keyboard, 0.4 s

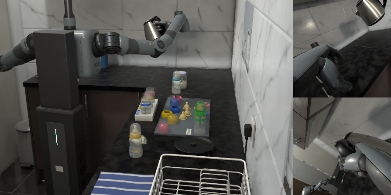R 33 318 2447, -99 9 -9, -9 9 99, 0, tips 38 75 96, 23 37 97, 6 35 69, -13 33 63. L -445 531 2443, 44 89 10, -51 34 -79, 68, tips 16 -4 123, 27 -88 125, 6 -89 125, -13 -40 67. Base. Camera 727, 0 32 95, 100 1 0

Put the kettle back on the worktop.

R> d67 f13 s42 i3 e10 j4 B 0 0 -0.1
